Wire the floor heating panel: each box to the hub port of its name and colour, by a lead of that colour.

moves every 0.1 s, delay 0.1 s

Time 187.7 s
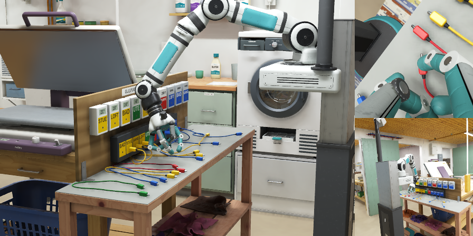C510 R496625761541584465437554556039t500528600i519494647m516522608r484522608l480494646e535494790

R498508500500519501500
R498508501500518501500
R498508502501516501500
R499505502500510500500
R500502501500504500500
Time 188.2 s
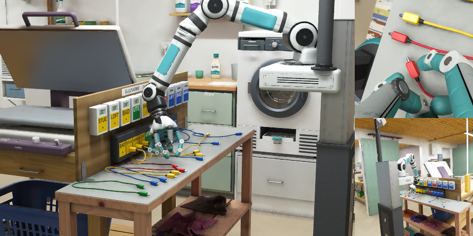C510 R494630761526585454458553574039t500528601i519494647m516522608r484522608l480494646e535493793

hold
hold
hold
hold
R506505503
R510511506500501500500
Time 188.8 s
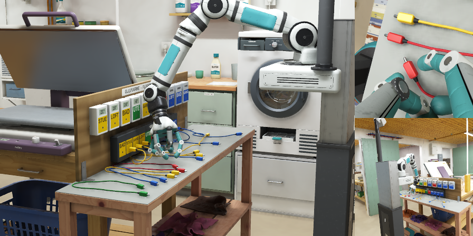C510 R494630761524585453461553575039t500528600i519494647m516522608r484522608l480494646e535493794

R509516505500502500500
R506517503500502501500
R504516501
R502512501
R501506501
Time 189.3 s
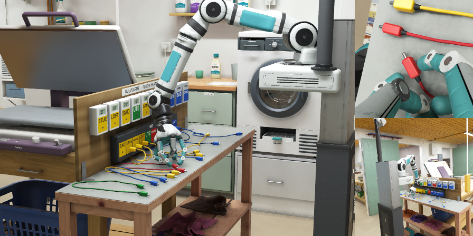C510 R497638763523585453462553576039t500528600i519494647m516522608r484522608l480494646e534497795

hold
hold
Ri492502500l508503500
Ri484505491l515505492
Ri484505490l516505491
R501501500i484505490l516505490
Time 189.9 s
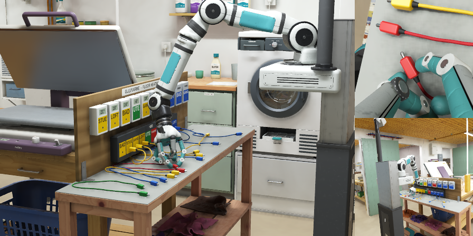C510 R497639763523585453462553576039t500528600i513496646m516522608r484522608l486496645e534498795

Ri484503489l516502489
Ri483501489l517501489
hold
Rl516500490
hold
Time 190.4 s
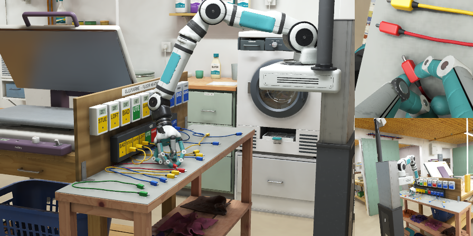C510 R497639763523585453462553576039t500528600i512498643m516522608r484522608l488498643e534498795

hold
R496494503500504499500
R491488505500508498500
R488481507500513498500
R488477508500517497500
R488472509500519497500
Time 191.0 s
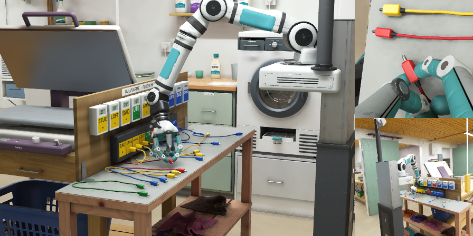C510 R492633765518585450475553581039t500528601i512498643m516522608r484522608l488498643e535495796

R490470509500519497500
R492468512499519497500
R494468514499519497500
R496469518499519497500
R499471520499519496500
